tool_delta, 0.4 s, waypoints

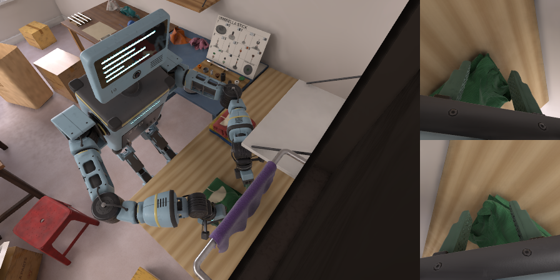R 19 989 285, 45 89 -2, -89 45 -12, 56. L 132 991 433, 14 89 -44, 11 -45 -88, 56. Base. Camera 1854, -3 81 58, 100 4 0

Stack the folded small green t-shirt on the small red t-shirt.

R479509510494499445500 L476494511506500555500 B500500500
